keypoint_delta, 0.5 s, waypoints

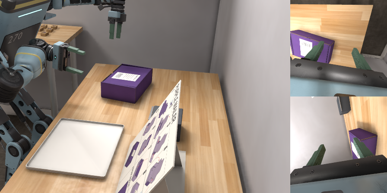R -247 489 1267, 94 15 -31, -14 99 5, 79. L -131 462 1586, -7 98 -20, 30 21 93, 79. Base. Camera 656, 2 45 89, 100 -4 0

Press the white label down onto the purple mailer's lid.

R500501500500498500500498500 L497494519500500500499501500 B501500500
